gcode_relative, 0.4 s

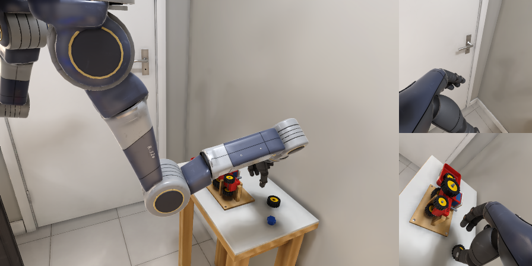R 529 -252 133, 16 -2 -99, 50 87 6, 39, tips 15 20 125, 24 74 125, 6 74 126, -10 40 66, -22 39 60. L 307 420 435, 55 -35 -76, -58 -81 -5, 96, tips 15 12 123, 21 -106 124, 4 -106 125, -13 -107 122, -28 -104 102. Base. Camera -68 -589 579, 64 64 -42, 73 -68 5

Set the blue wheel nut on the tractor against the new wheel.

T1 G91 G1 X0.3 Y-28.2 Z-6.1 A1.5 B5.0 C-14.1 S40.0
